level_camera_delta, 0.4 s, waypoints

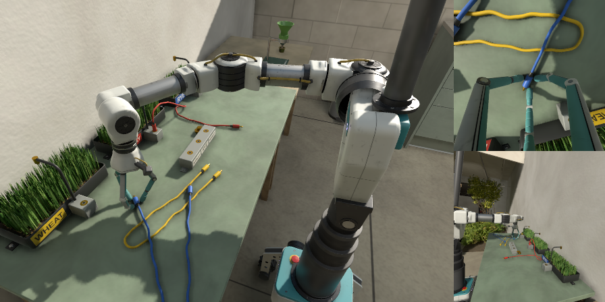R -269 654 534, -7 100 -5, -91 -8 -41, 27, tips 0 -21 198, 16 10 198, -17 10 199. Base. Camera 666, 1 65 76, 100 -2 0

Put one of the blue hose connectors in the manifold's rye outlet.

R502499499498492504505t500498501i503502501m499501500 B500500500
